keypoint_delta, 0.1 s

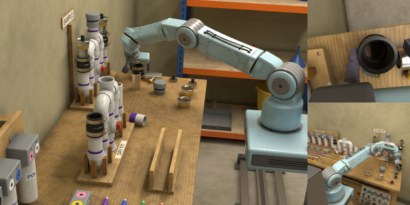R -72 853 2213, 3 87 49, 100 1 -8, 66. Base. Camera 903, 1 42 91, 100 -3 0

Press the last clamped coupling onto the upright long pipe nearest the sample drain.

R500499500 B500500500
